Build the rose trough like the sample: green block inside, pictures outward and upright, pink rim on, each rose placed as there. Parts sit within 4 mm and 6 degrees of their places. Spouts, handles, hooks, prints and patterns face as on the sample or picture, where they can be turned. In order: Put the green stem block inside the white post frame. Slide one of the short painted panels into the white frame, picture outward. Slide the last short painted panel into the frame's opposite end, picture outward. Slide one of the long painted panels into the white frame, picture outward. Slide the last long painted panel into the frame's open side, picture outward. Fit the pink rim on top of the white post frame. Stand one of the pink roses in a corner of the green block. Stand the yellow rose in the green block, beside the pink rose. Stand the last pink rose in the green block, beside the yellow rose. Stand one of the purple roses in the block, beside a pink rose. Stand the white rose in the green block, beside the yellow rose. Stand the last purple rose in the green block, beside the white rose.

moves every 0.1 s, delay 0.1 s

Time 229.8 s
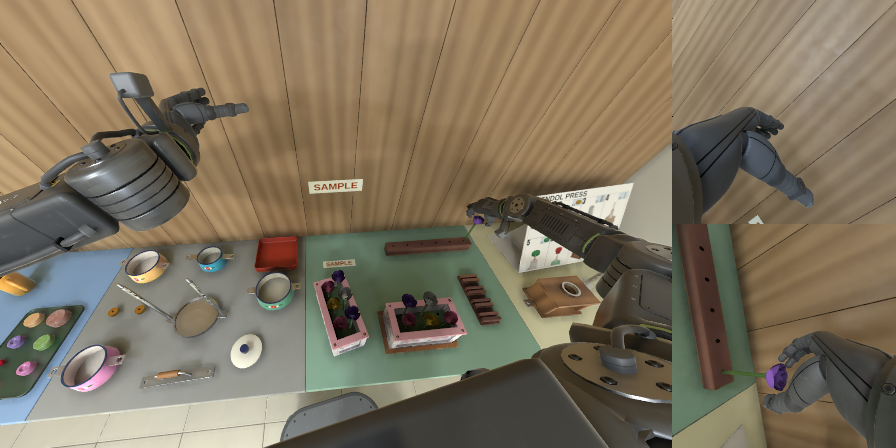C548 R624642386536590525442501581047t513510605i520569605m505569605r492534555l482533550e614572289 L455533345554503584584499446080t513510603i518411604m503410605r489410602l476412586e387552266

hold
Rt500503500i500497500m500497500
Rt500505500i500495500m500495500
Rt500505500i500495500m500495500
Rt500505500i500495500m500495500
Rt500504500i500496500m500495500
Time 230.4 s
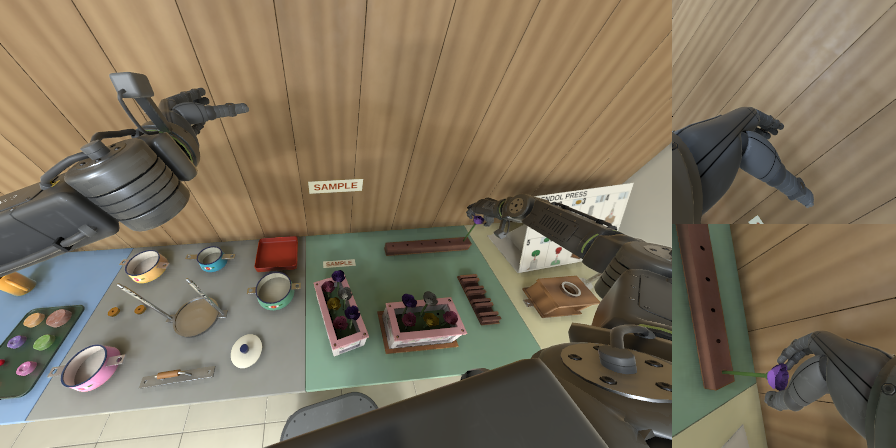C548 R624642386536590525442501581037t513514605i520564605m505564605r492534555l482533550e614572289 L455533345554503584584499446080t513510603i518411604m503410605r489410602l476412586e387552266

Rt500504500i500496500m500495500
Rt500504500i500496500m500495500
Rt500499500i500496500m500501500
Ri500498501m500501500
Rt500503499i500501500m500498499
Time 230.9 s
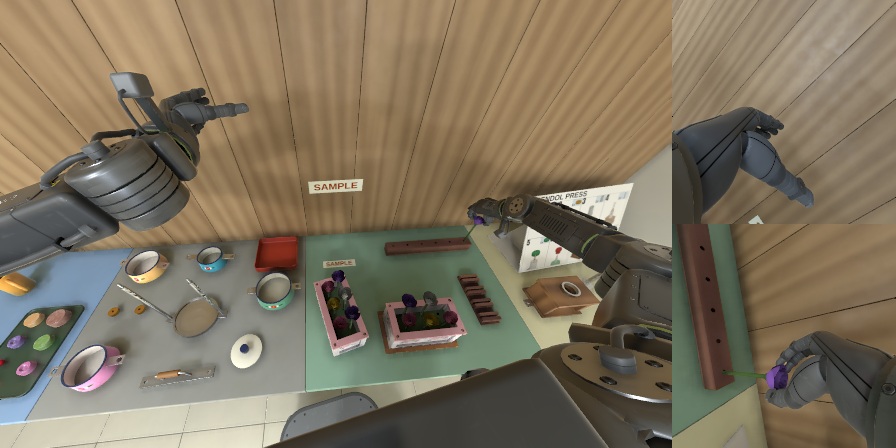C548 R624642386536590525442501581031t513516605i520559605m505561605r492534555l482533550e614572289 L455533345554503584584499446080t513510603i518411604m503410605r489410602l476412586e387552266

Rr499500499l500500499
Ri499500500
hold
Ri500499500m500498500
hold
hold
Rl501500500
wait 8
R499490499
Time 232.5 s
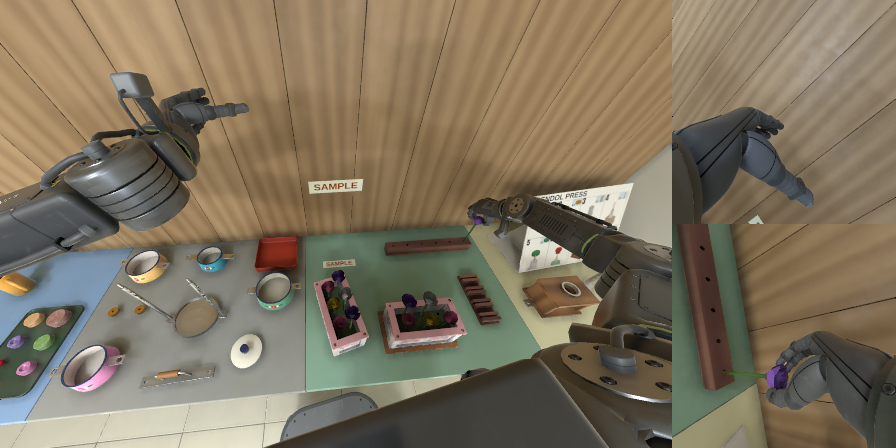C548 R624642386536590525442501581030t513517604i520559606m505560605r491534554l482533549e614572289 L455533345554503584584500446080t513510603i518411604m503410605r489410602l476412586e387552266

R499479498e505486497
R499463497
R498452495500498500500
R492447488500492500500
R487449480501485500500
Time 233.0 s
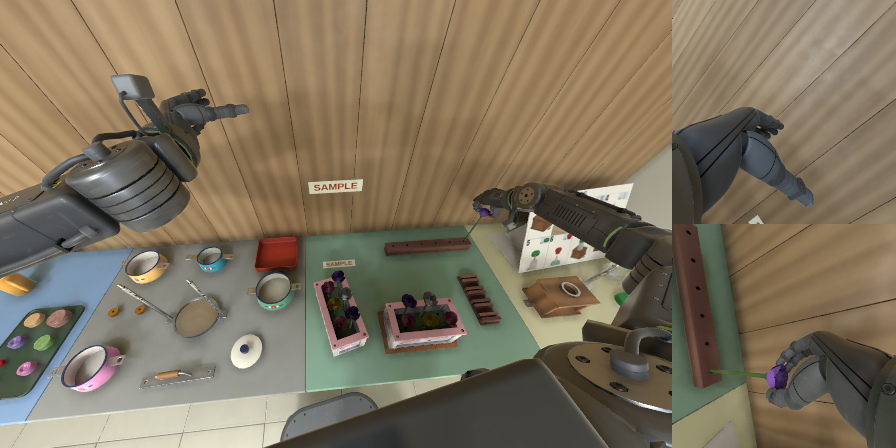C548 R624629385536590526441501580030t513517604i520559606m505560605r491534554l482533549e617566287 L455533345554503584584499446080t513510603i518411604m503410605r489410602l476412586e387552266

R482455473501480499500
R480463468501478499500
R477469466500477500500
R476474464500477500500
R475477463500477500500
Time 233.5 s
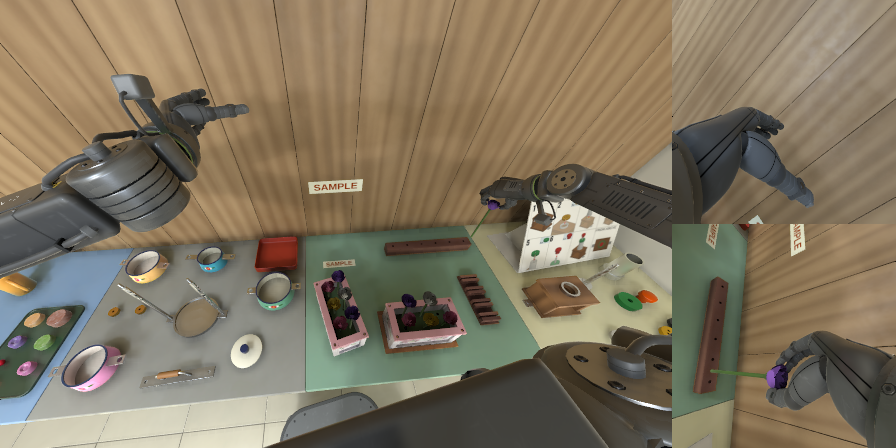C548 R615611372527589538417501556030t513517604i520559606m505560605r491534554l482533549e625550273 L455533345554503584584500446080t513510603i518411604m503410605r489410602l476412586e387552266

R475480462501476500500
R474482461501476501500e504484476
R474484461501477501500e503487477
R474486460500477500500e503492477
R473489460500477500500e502492478
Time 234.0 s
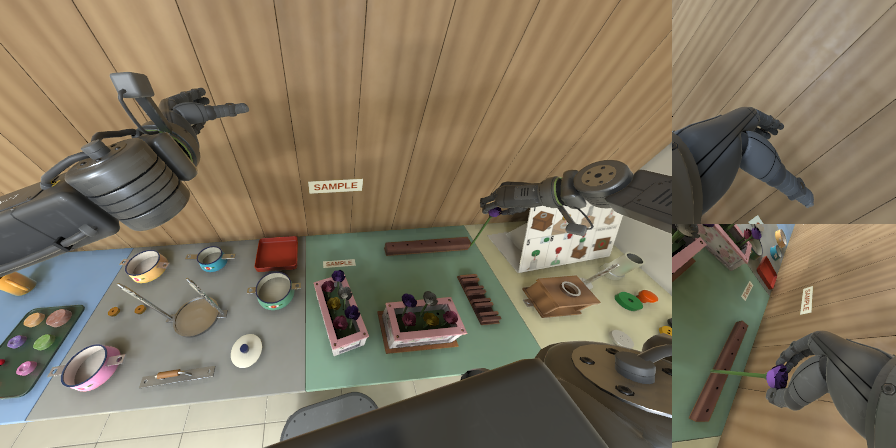C548 R605603357514588545404501527030t513517604i520559606m505560605r491534554l482533549e627543263 L455533345554503584584500446080t513510603i518411604m503410605r489410602l476412586e387552266

R473491460501476500500e501492480
R472493460501476501500
R473495460501477501500
R473497459500477501500
R473500459500477501500
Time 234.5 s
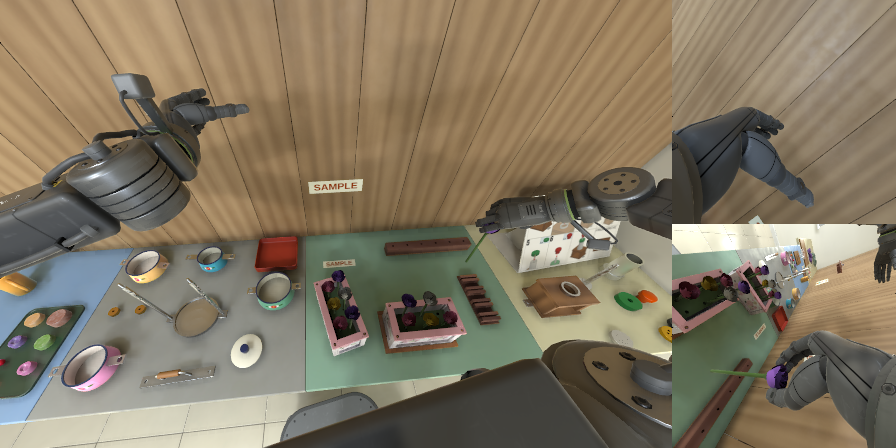C548 R593600339498587549400502492030t513517604i520559606m505560605r491534554l482533549e627539253 L455533345554503584584499446080t513510603i518411604m503410605r489410602l476412586e387552266

R472503459500476501500
R473508461501476500500
R474512462501477500500
R475519464500478501500
R477525467500480501500
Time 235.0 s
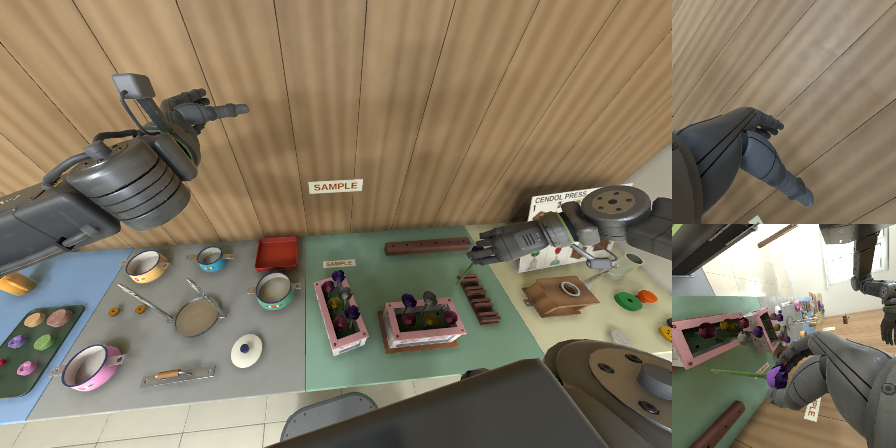C548 R581604322481587546409502458030t513517604i520559606m505560605r491534554l482533549e627538248 L455533345554503584584500446080t513510603i518411604m503410605r489410602l476412586e387552267

R483531475500484501500
R489532483500490500500
R494527491500495500500
R497519495
R499510498
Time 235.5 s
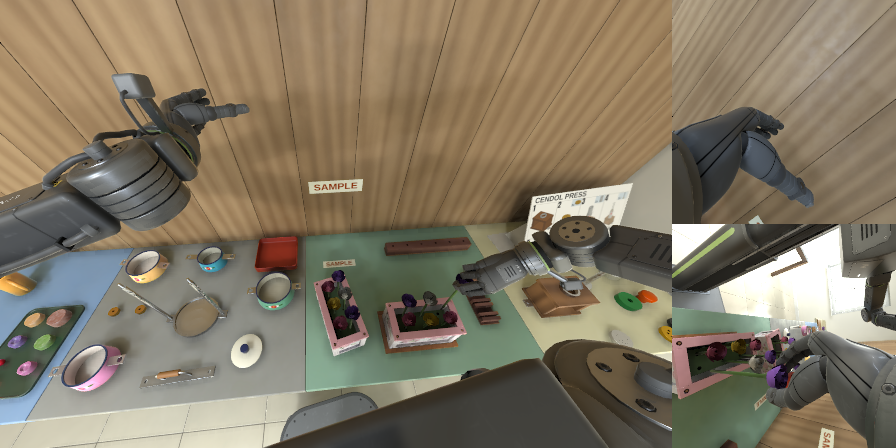C548 R575617313472586542419501442030t513517604i520559606m505560605r491534554l482533549e628540251 L455533345554504584584499446080t513510603i518411604m503410605r489410602l476412586e387552266

hold
hold
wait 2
R500500499
hold
hold
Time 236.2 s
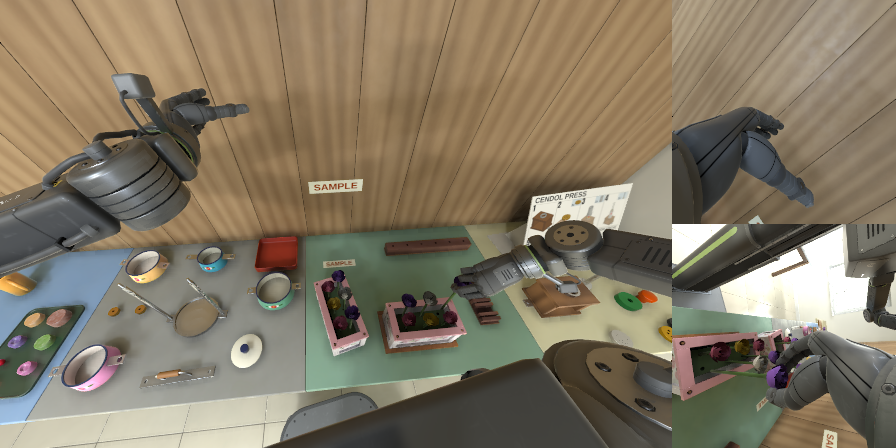C548 R575619313472586541419501442030t513517604i520559606m505560605r491534554l482533549e628541252 L455533345554503584584499446080t513510603i518411604m503410605r489410602l476412586e387552266

hold
R500505498
R501512497501500501500
R501518497501500502500
R501519497
R500515497
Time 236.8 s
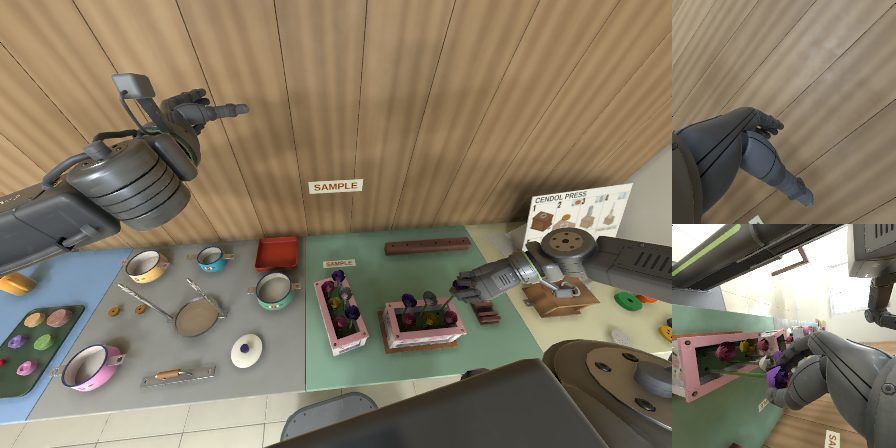C548 R575623313470586542419500442030t513517604i520559606m505560605r491534554l482533549e628542253 L455533345554503584584499446080t513510603i518411604m503410605r489410602l476412586e387552267

R500511498
R499506498
hold
hold
hold
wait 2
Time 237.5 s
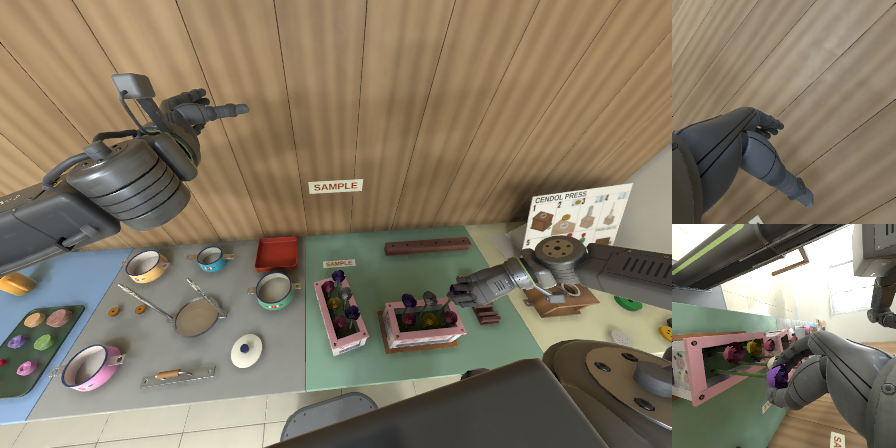C548 R575627312470586542419500442030t513517604i520559606m505560605r491534554l482533549e628544255 L455533345554503584584499446080t513510603i518411604m503410605r489410602l476412586e387552266

hold
R498507498
R498515497501500499500
R497520497502500498500
R498519496502500498500
R498515496502500499500
R498511497
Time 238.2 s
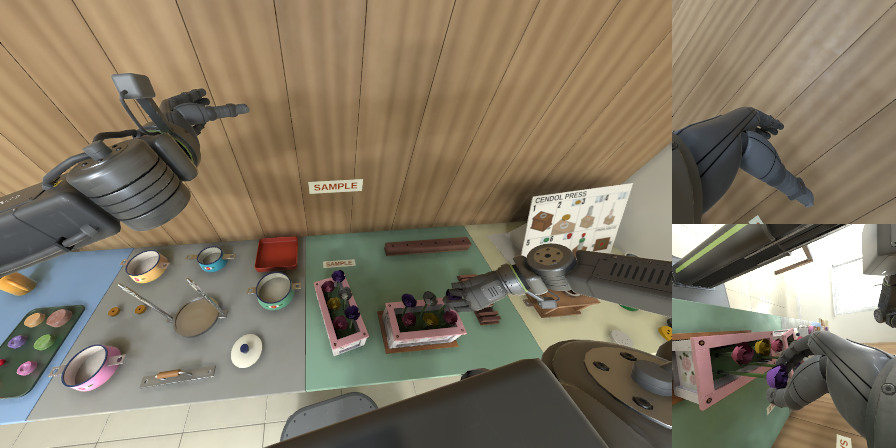C548 R574634312471585543419502442030t513517604i520559606m505560605r491534554l482533549e628546258 L455533345554503584584499446080t513510603i518411604m503410605r489410602l476412586e387552266

R498506498501500499500
hold
hold
hold
Rt500501500m500499500
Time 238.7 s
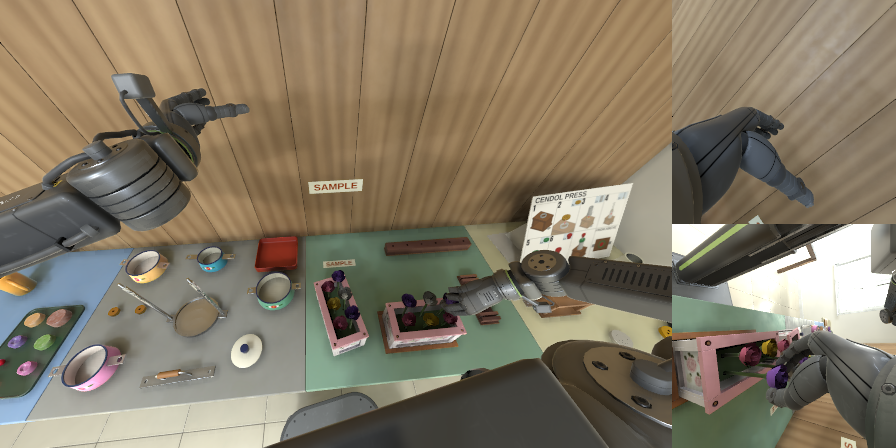C548 R574637311472585544419504442030t513517604i520559606m505560605r491534554l482533549e628547259 L455533345554503584584499446080t513510603i518411604m503410605r489410602l476412586e387552266

Rt501500500m500499500
Rt500499500i500501500m500501500
Rt500498500i500502500m500502500
Rt500497500i500503500m500503500
Rt500497500i500504500m500503500
Rt500494500i500508500m500507500r500500501
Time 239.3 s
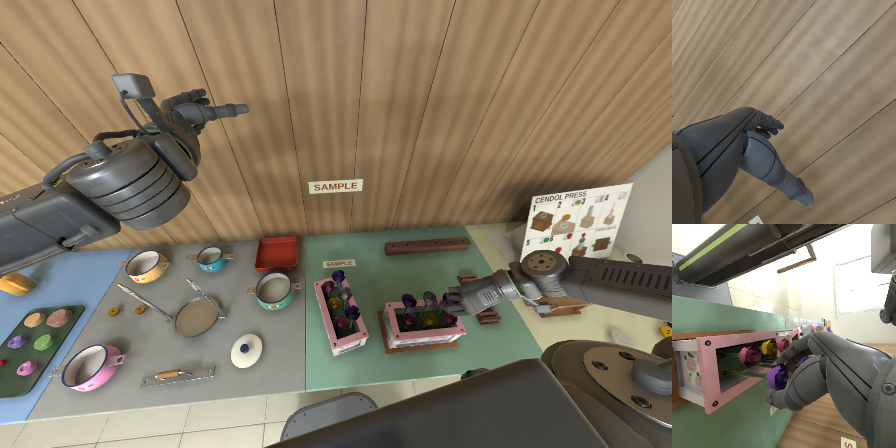C548 R574637311472585544419504442035t513515604i520562606m505563606r491534554l482533549e628547259 L455533345554503584584499446080t513510603i518411604m503410605r489410602l476412586e387552266

Rt499496500i500506500l500500501
hold
hold
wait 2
R500491499
R500481499
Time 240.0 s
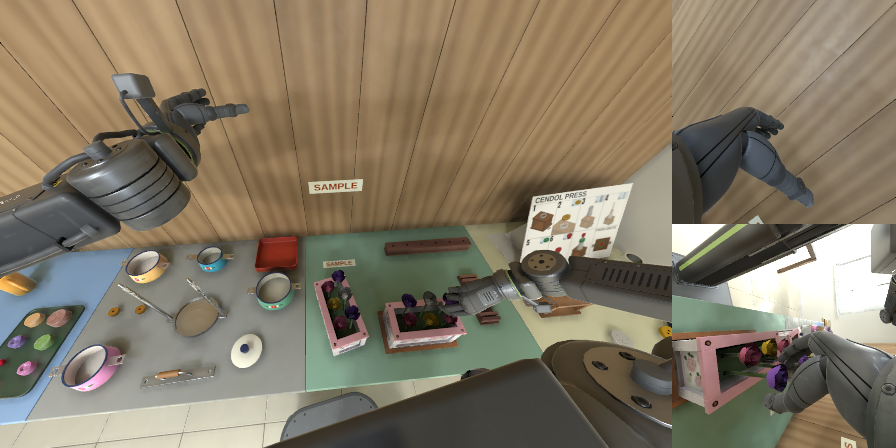C548 R574637311472585544419504442046t512510604i520568606m505569606r491534555l482533550e628547259 L455533345554503584584499446080t513510603i518411604m503410605r489410602l476412586e387552266

R504467500500502500500
R510457501500505500500
R521454504500508500500
R531457506500511500500
R541464509500512500500
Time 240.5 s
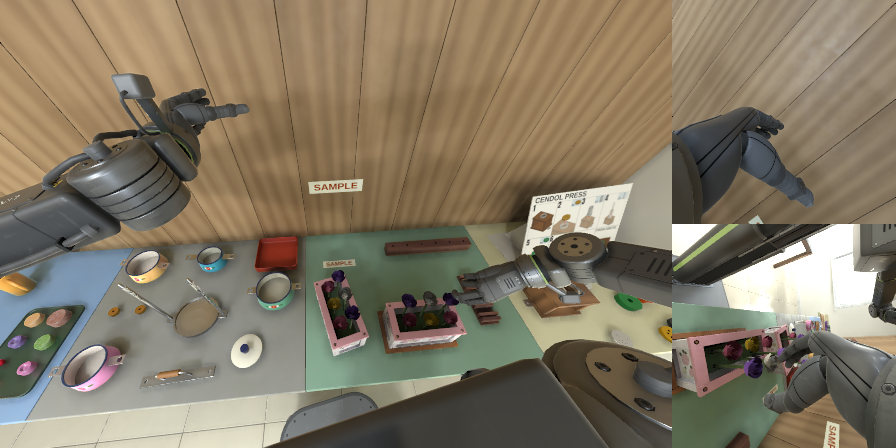C548 R579621313475585546415504447046t512510604i520568606m505569606r491534555l482533550e628541250 L456533345554503584584500446080t513510603i518411604m503410605r489410602l476412586e387552267

R547471511501512500500e498499476
R549482512501512500500
R546493511500511501500
R537505508500509500500e502514499
R526514506500507500500
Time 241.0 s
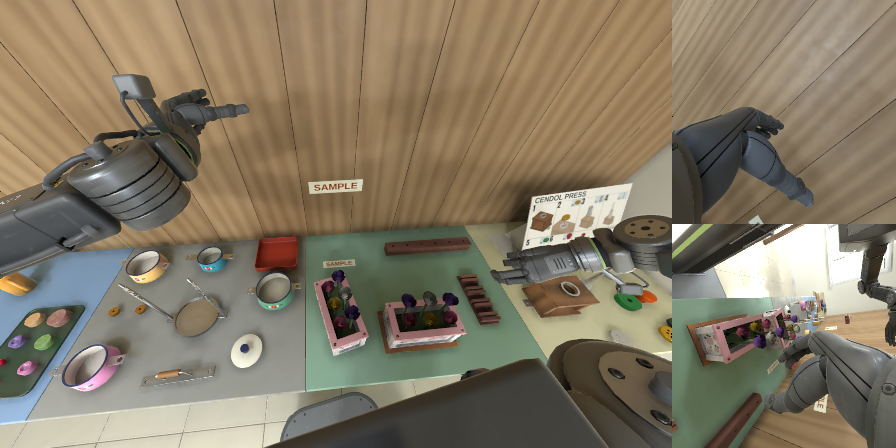C548 R600612318483585550407503463046t512510604i520568606m505569606r491534555l482533550e627539241 L455533345554503584584500446080t513510603i518411604m503410605r489410602l476412586e387552267

R515516503
R507514500500503499500e501509502
hold
R499503499
hold
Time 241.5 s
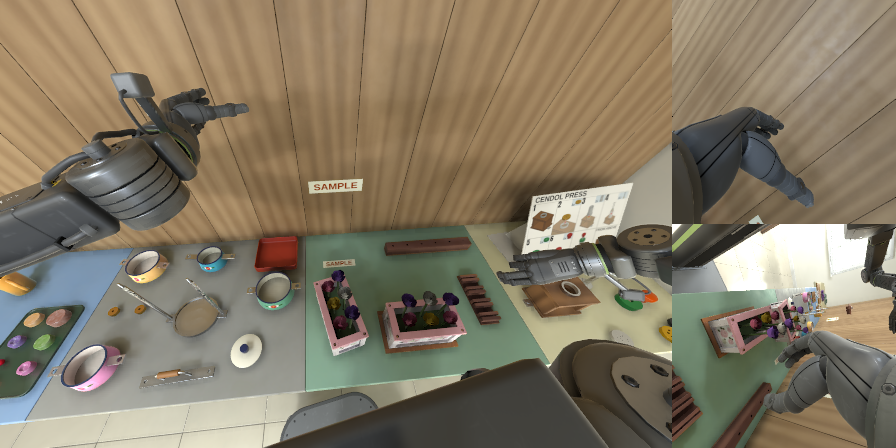C548 R606617320486585551405504469046t512510604i520568606m505569606r491534555l482533550e628544242 L455533345554503584584500446080t513510603i518411604m503410605r489410602l476412586e387552266

hold
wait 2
Rt500497500i500503500m500502500
Rt500491500i500509500m500508500
Rt500486500i500513500m500513500
Rt500483499i500513500m500516499
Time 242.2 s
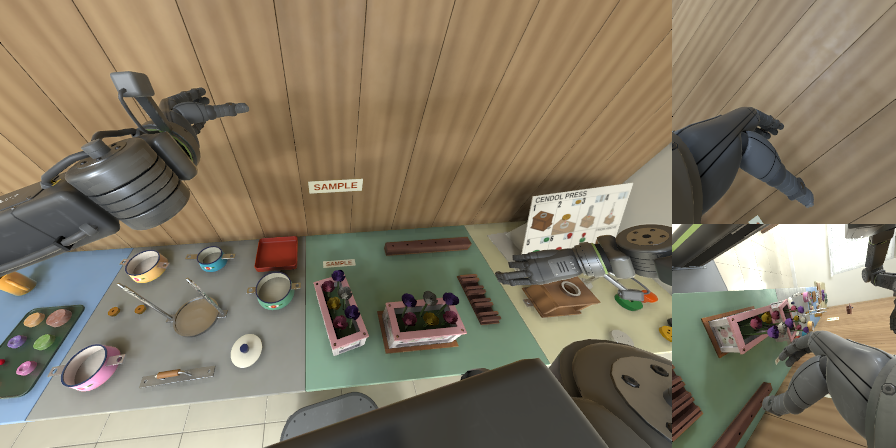C548 R605617320487585551405504469062t512502605i520577606m505577606r491534555l482533550e628544242 L455533345554503584584499446080t513510603i518411604m503410605r489410602l476412586e387552267

Rt500487498i499510499m500513499
Rt500493499i500507499
Ri500504499
hold
hold
